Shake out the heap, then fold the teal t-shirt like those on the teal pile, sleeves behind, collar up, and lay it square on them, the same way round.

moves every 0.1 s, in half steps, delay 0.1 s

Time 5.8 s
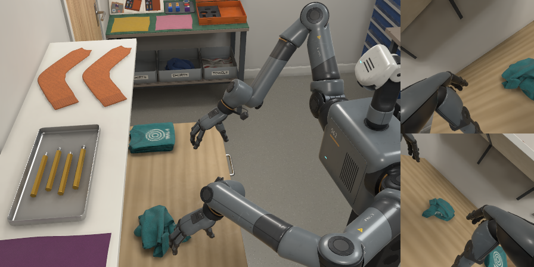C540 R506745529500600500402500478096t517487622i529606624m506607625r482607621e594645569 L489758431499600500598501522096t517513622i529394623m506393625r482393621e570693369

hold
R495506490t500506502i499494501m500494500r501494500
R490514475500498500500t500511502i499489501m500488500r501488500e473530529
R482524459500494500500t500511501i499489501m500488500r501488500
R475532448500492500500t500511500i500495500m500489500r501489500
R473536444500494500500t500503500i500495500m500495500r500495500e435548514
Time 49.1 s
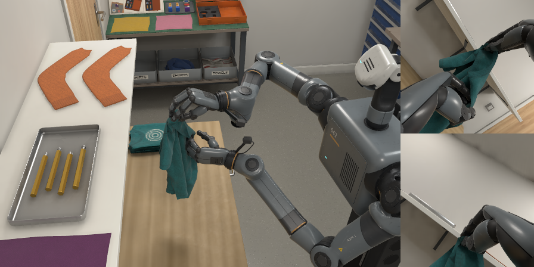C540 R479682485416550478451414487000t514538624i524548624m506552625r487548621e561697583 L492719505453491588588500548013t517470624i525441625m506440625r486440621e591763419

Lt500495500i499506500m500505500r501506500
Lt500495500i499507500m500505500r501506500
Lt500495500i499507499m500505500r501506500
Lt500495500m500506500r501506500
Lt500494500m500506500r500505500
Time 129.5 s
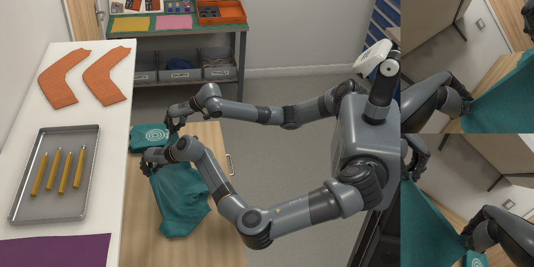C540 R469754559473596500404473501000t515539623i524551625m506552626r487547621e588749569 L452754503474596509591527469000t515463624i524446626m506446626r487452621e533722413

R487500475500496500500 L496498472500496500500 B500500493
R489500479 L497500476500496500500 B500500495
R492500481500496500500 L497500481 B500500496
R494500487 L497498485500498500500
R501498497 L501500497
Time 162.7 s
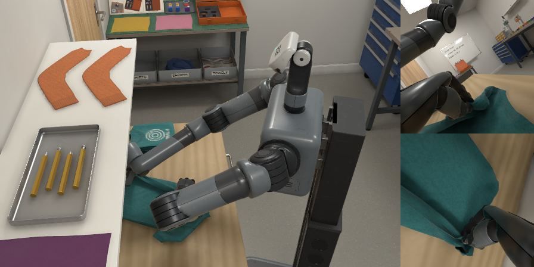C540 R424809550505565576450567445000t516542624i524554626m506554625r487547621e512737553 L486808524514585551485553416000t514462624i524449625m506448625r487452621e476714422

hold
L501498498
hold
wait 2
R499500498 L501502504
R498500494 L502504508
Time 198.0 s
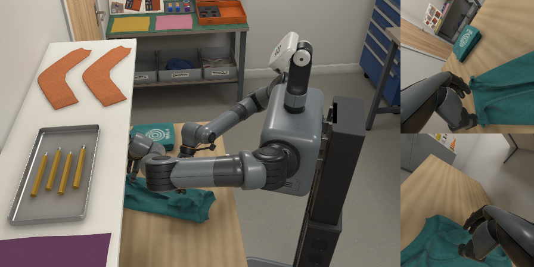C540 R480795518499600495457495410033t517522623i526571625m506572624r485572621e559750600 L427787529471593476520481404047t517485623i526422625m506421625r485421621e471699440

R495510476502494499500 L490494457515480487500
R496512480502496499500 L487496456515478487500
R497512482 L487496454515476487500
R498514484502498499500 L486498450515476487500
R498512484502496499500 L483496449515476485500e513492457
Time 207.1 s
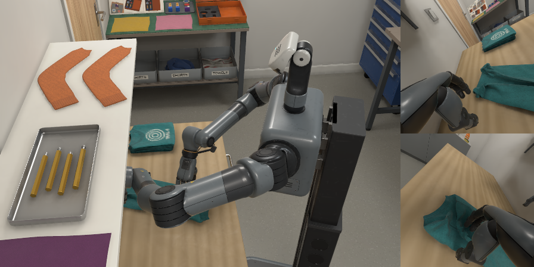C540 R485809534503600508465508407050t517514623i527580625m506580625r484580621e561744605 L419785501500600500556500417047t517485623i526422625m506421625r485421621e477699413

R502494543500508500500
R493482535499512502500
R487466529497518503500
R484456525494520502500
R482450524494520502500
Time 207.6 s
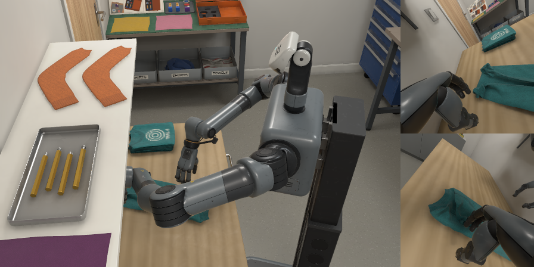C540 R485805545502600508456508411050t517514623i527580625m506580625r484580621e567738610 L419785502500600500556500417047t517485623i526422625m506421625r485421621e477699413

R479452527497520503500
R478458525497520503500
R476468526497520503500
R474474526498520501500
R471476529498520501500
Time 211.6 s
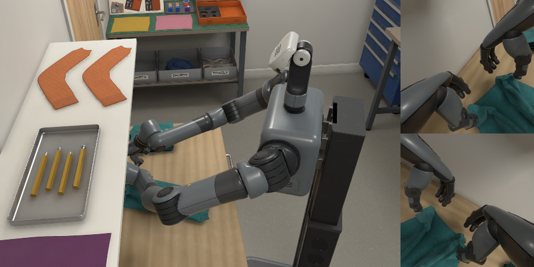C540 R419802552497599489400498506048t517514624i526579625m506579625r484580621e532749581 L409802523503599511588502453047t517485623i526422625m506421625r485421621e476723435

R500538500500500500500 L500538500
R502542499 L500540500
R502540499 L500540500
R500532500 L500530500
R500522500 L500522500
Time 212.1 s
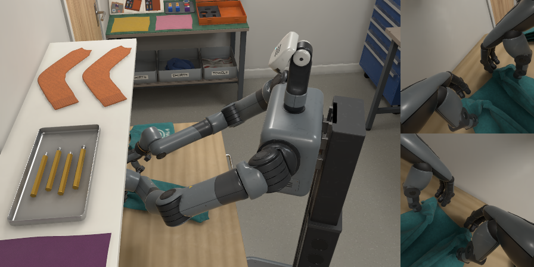C540 R419812552497599488400498507048t517514624i526579625m506579625r484580621e532751577 L409812522504599511588502453047t517485623i526422625m506421625r485421621e478729438

L500512500
hold
Rt500501500
hold
Rt500503500i500498500m500497500r500497500 L500502500t500496500i500502500m500503500r500503500
Rt500505500i500495500m500495500r500495500 Lt500494500i500505500m500505500r500505500
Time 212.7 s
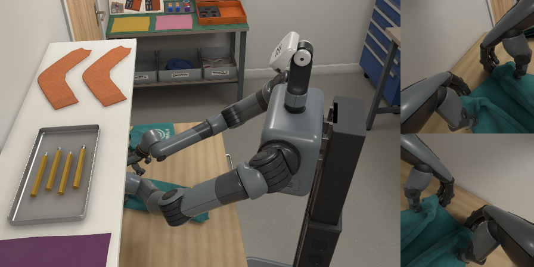C540 R419815552497599488400498507048t517514623i526579625m506579625r484580621e531751576 L409815522504599511588502453047t517485623i526422625m506421625r485421621e479731440

Rm500495500r500495500 Lm500505500
Ri500495500m500495500r500494500 Lt500495500i500505500m500505500r500505500
Rt500504500i500495500m500495500r501494500 Lt500496500i500505500m500505500r500505500
Rt500504500m500495500r501494500 Lt500496500m500505500r500505500
Rt500505500i500496500m500495500r501494500 Lt500496500i500505500m500505500r500505500
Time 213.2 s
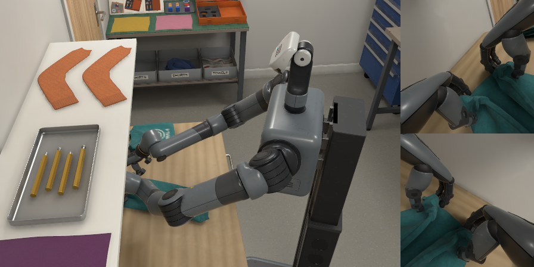C540 R419815552497599488400498507039t517517624i526572625m506573625r485572621e531751576 L410815522504599511588502453036t517480624i526428625m506428625r485427621e479731440

Rt500505500i500495500m500495500r501494500 Lt500496500i500505500m500505500r500505500
Rt500505500m500495500r501494500 Lt500495500m500505500r500505500
Rt500506500i500495500m500495500r501494500 Lt500495500i500505500m500505500r500505500
Rt500506500i500495500m500495500r501494500 Lt500495500i500505500m500505500r500505500
Rt500506500i500495500m500495500r501494500 Lt500494500i500505500m500505500r500505500
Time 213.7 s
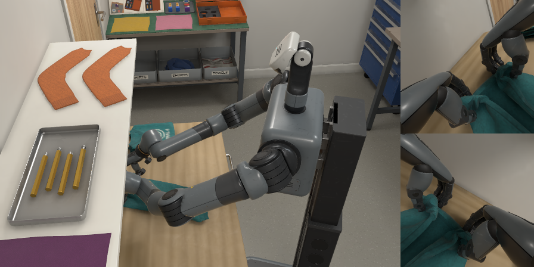C540 R419815552497599488400498507028t517521624i525566625m506565625r486563621e531751576 L410815522504599511588502453025t517476624i525434625m506435625r486435621e479731440

Rt500507500i500495500m500495500r501494499 Lt500494500i500505500m500505500r500505500
Rt500507500i500495500m500495500r501494499 Lt500494500i500505500m500505500r500505500
Rt500508500i500495500m500494500r501494500 Lt500493500i499505500m500506500r500506500
Rt500508499i499495500m500494500 Lt500493500i499506500m500506500r500506500
Rt500509499i499494500m500494500r500495500 Lt500492499i499506499m500506499r501506500
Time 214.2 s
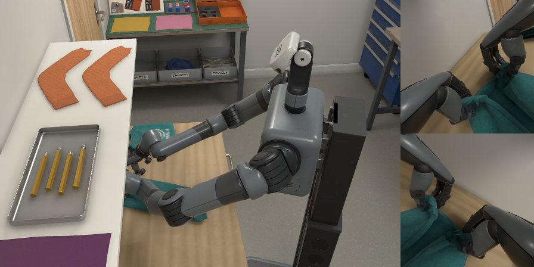C540 R419814552497599488400498507015t517527624i525559625m506558625r487554621e531751576 L410815523503599511588502453012t517471624i525441625m506442625r486442621e479731440

Rt500509499i499494500m500493499r500495500 Lt500497499i499507499m500507499r501506500
Rt500506499i499493499m500493499 Lt500497499i499507499m500507499r501506500
Rt500502499i499492499m500493499 Li499507499m500507499
Rt500512497i499493498m500495498 Li499507499m500506499
Rt502527491i499485494m500492495 Lt501480494i499510496m500506496
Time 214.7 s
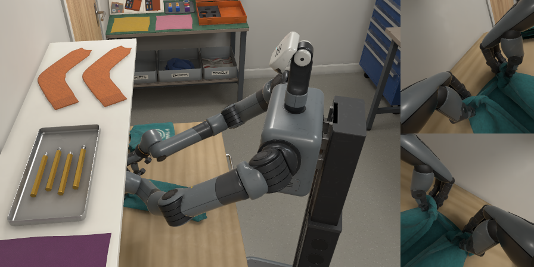C540 R419814552497599488400498507006t517530625i524554626m506552626r487548621e531751576 L410815523503599511588502453007t517470625i524446626m506448626r487451621e479731440

Rt505541482i498479490m500489493 Lt503466487i499517492m500510494
Rt506544478i498477488m500487492 Lt506455479i498522488m500514492
Lt506456479
R501508502t506542479 Li498522489
Li498524488
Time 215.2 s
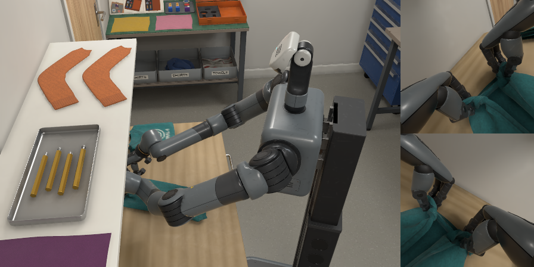C540 R419814552497599488400497507003t517533624i524552625m506553626r487548622e531751576 L410815523503599512588502453003t517467624i524448625m506448626r487452621e479731440

Rm500485492 Lt506458479m500515492
Li498525488
hold
R501504502 L498502499m500516492
R502494501501500502500 L499492498501500502500
R504482501501500504500 L501480498501500504500
R508464500502500508500 L507462496502500508500i498525487e496486470
R514448498503500510500 L513448496503500510500m500516491
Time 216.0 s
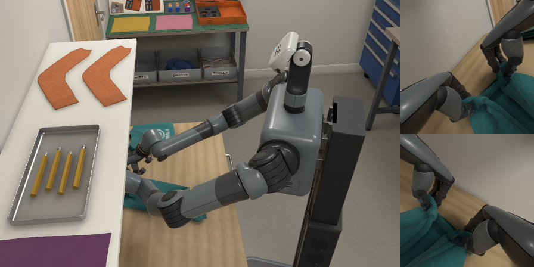C540 R419813552495599488400496507003t517534624i524552625m506553626r487548622e533752577 L410813523502599512588504453002t517467624i524448625m506448626r487452621e479730437

R519446494503500510500e525502530 L517446495503500510500
R521450494503500510500 L521450494503500510500
R525456493503500510500 L525454493503500510500
R529458492502500508500 L528456490503500510500
R536458488502498508500t506541479 L534458488504500507500
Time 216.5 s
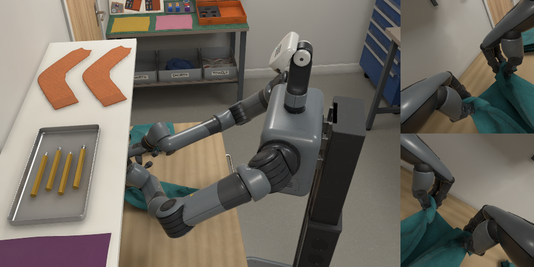C540 R424799551486599491401486507003t517534624i524553626m506553626r487549622e540753584 L415799521492599514588514454002t517467624i524448625m506448626r487452621e479727426

R540460488502498508500 L540464488504500507500e508488462
R535470490502500508500 L535470490502500508500e506490471
R525482493 L527480492t506458479
R513492496501500502500 L513492496
L502498499500500500500
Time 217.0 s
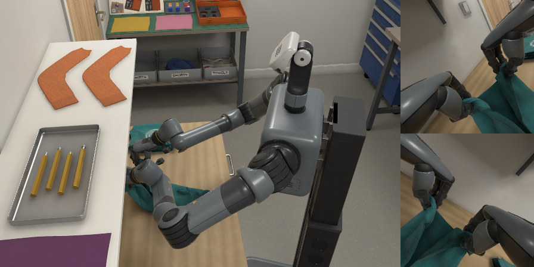C540 R433790548479597493402479506003t517534624i524553626m506554626r487549622e549756588 L424790519485597517587521454002t517467624i524448625m506448627r487452621e481725417

hold
hold
hold
R512490497501500502500 L513490496501500502500
R524480491501500504500 L527480492501500504500
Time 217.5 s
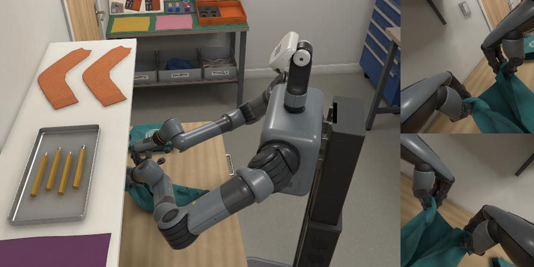C540 R433790548479597493402479506003t517534624i524553626m506554626r487549622e550756588 L424790519485597517587521454002t517467624i524448625m506448627r487452621e481725416

R542470486502500506500 L540472488502500506500
R553466483502498508500 L552466485502500508500
R556470484502498508500 L556470484502500508500
R556476484502500508500e543506511 L556476484502500508500e516496468
R555484482502500508500e546506508 L556484486502500508500e517498472
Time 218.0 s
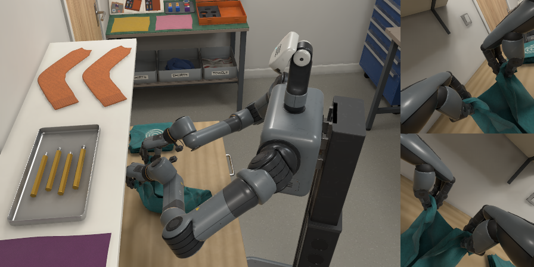C540 R444782545473596495404473505003t517534624i524553626m506554626r487549622e559758590 L435782515480596518585527455002t517467624i524448626m506448627r487452621e485725409

R555490482502500508500e549508503 L556490486502500508500e519504474
R557498482502500508500 L558496483502502508500
R560504483502500508500 L557504482502500508500
R559512481502498508500 L558512483502500508500
R559520481502498508500 L560520485502500508500
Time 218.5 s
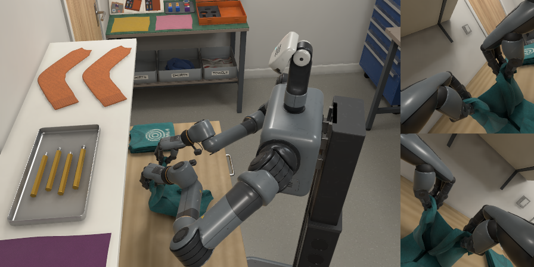C540 R460780540465594497406465505002t516535624i524553626m506554627r487549622e573760590 L450780511472594521583534455002t517466624i524447626m506448627r487452621e491727401

R558524483502500508500 L558524483502500508500e525520485
R558528483502500508500e562500491 L556526484502500508500e523520487
R553530483502500506500 L554530485502500508500e524522489
R550530486502500506500 L552532485502500506500
R548534486502500506500 L546536487501500504500
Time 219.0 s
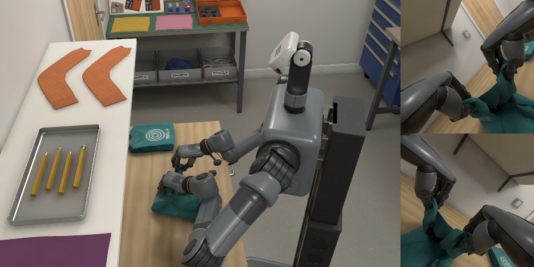C540 R475786536459591499409459504002t516535624i524553626m506554627r487549622e591761587 L466786507465591523580542456002t517466624i524447626m506448627r487452621e498733397

R546540487501498504500 L544540487501500504500
R544546487501498504500 L542544488501500504500
R540548488501500504500 L541546490501500504500
R533540491e532496487 L531540491501500504500e513518502
R523530493501500502500e517496495 L521530494
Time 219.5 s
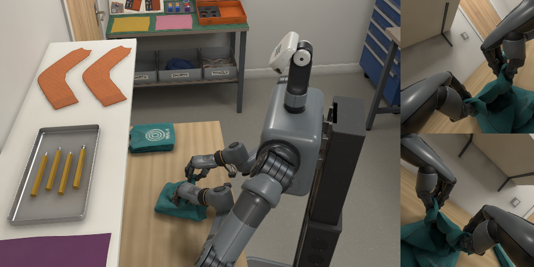C540 R487797532454589500411454504002t516535624i524553626m506554627r487548622e605760582 L478798504461589523578546457002t517466624i524447626m506448627r487452621e505740396

R510518497e510498497 L510516497
hold
hold
R500498500
hold
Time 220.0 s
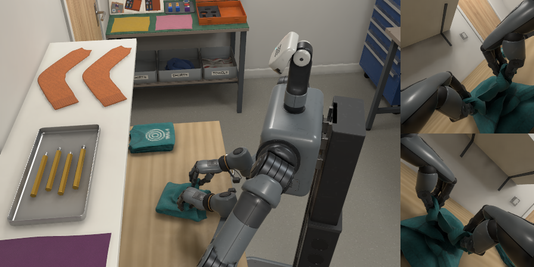C540 R490802532454589501412454504002t516535624i524553626m506554627r487548622e608760581 L481802503460589524577546457002t517466624i524447626m506448627r487452621e506742397

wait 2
R502504499499500498500 L502502499499500498500
R504508499499500496500 L504508499499500496500
R508512498498500492500 L508512498498500492500
R510514497497498490500 L510514497497500490500
R508512498498498492500 L508514498498500492500
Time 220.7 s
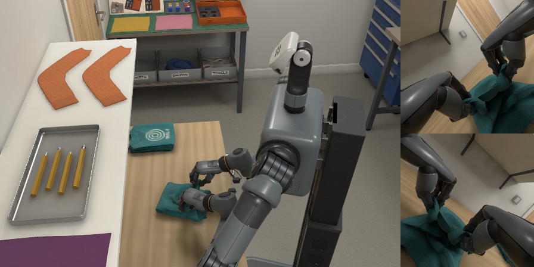C540 R491803531457590500410457504002t516535624i524553626m506554627r487548622e608760581 L482803502463590523579543456002t517466624i524447626m506448627r487452621e506742397

R504510499498500494500 L506510498498500494500
L502504499
R502502499499500498500
L500500500
hold
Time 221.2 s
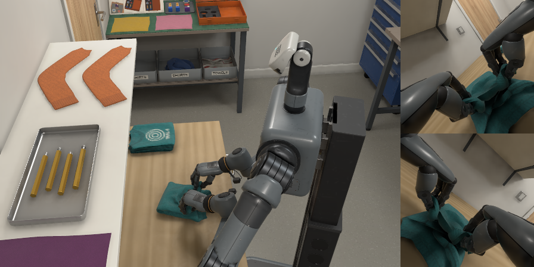C540 R492806531461592498408461504002t516535624i524553626m506554627r487548622e607759581 L483806502467592522581539456002t517466624i524447626m506448627r487452621e507742396

hold
L500500500499500498500
R501500502498502494500t505534484i498480491m500488493r500503500 L500502500498500494500t504464483i498521490m500512493r500497500
R501500502497502488500t502512495i500499498m500505498r499515501 L500502500497500488500t502486494i500498499m500495497r499490501
R500502500496500487500t500488499i502519499m500519498r498525501 L500502500496500487500t500511499i502479500m500483498r498473500
R500502500496498487500t500479500i502524499m500522498r498526501 L502500499496500487500t500521500i502478500m500479499r497469501
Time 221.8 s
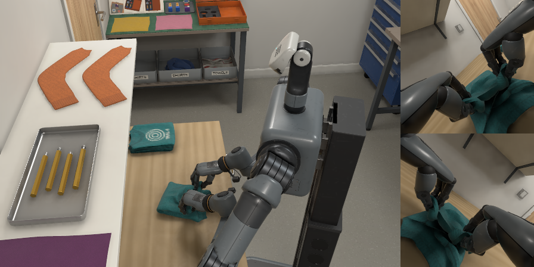C540 R493806531465594497406465506003t516535624i524554626m506556627r487552622e606760582 L483806502472594521582535456003t517466624i524446626m506446627r487449622e506741396

R502502499498500486500t500474500i502525498m500521498r499515499 L502500499496500487500t500525500i502479498m500481498r498479499
R502500499499500488500t500484500i501514499m500511499r499509498 L502502499494500487500t500516500i501488498m500486499
R500500500497500488500t500495500i500504500m500503500 L502502499496500487500t500505500i501495499m500493500
R500502500496500487500 L500502500497500488500t500499500
R500500500496500487500t500502501 L500502500497500488500
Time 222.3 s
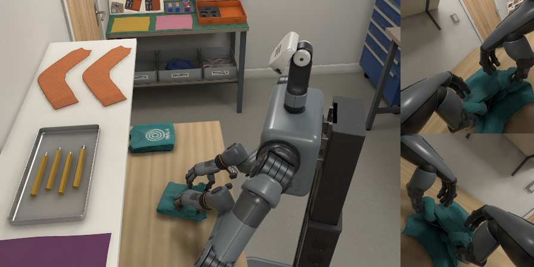C540 R493807531477597494403477506051t517513623i527581624m506580624r485578621e602760585 L484807502484597517586522454050t517487623i526421624m506421624r485421621e504740396

R500502500496500487500i500499500 L502502499496500487500m500501500e486486502
R500502500496500487500t500501500 L502502499496500487500
R502502499496500487500 L502502499496500487500
R510502499497500490500 L510502497497500490500
R517502495498500492500 L517502495498500492500
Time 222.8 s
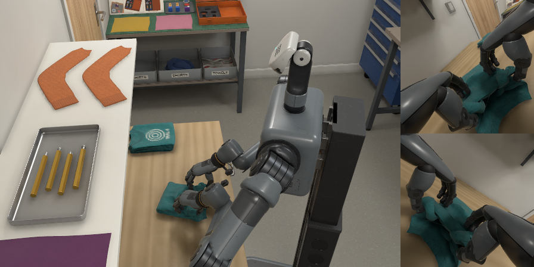C540 R494807530490599490401490506048t517515624i526579625m506579625r485579621e597760587 L485807502496599514588510454048t517485623i526421625m506421625r485421621e502737397

R527506492498500492500 L525504493497500490500
R529504492497500490500 L529504492497500490500
R523502493497500488500 L524504491497500488500
R515502496497500488500 L517502495497502488500
R508498498497500490500 L506498498497502490500
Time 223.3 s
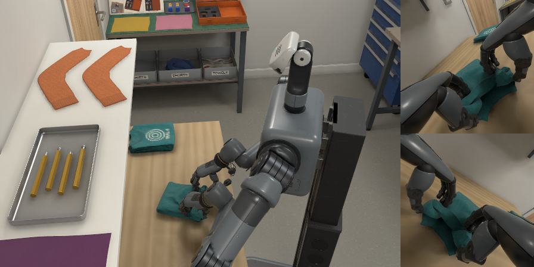C540 R501808529498599488400499506048t517515624i526579625m506579625r485579621e599759587 L491808500505599512589501454048t517485623i526421625m506421625r485421621e503737396

R500492500498500492500 L500492500498500494500
R496484501 L496482501499500496500
R494476502501500496500 L494476502497500497500
R490470503501500496500 L492470502497500497500
R487466504499500496500e476500511 L488466503499500496500e482478501
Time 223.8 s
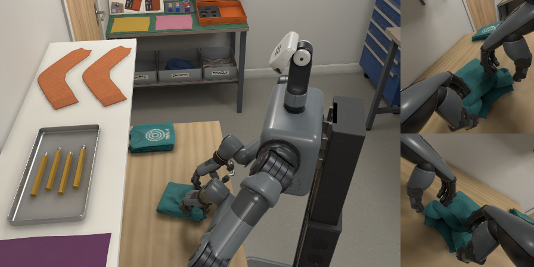C540 R501805528505599486400505506048t517515624i526579625m506579625r485579621e597759588 L492805500511599509588495453048t517485623i526421625m506421625r485421621e501734396

R487468504 L487470504e482478501
R490476503499500498500 L490478503499500498500
R494486502 L494488502
L498494501
hold
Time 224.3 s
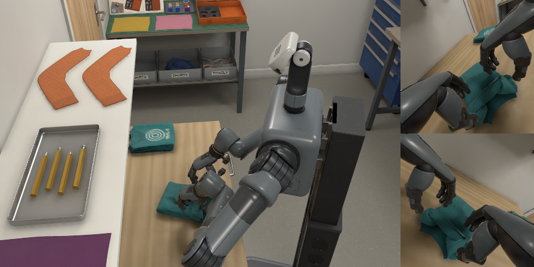C540 R499798529507599486400508506048t517515624i526579625m506579625r485579621e592760590 L489798500513599509588492454048t517485623i526421625m506421625r485421621e497730396

hold
R504508499501500502500t500497500i500502500m500503500r500503500 L504508501501500502500t500503500i500498500m500497500r500498500
R510518497501500504500 L508518500501500504500
R513526496502500508500i500502500r500502500 L514526498502500508500r500498500
R513532494503500510500 L516532498503500510500
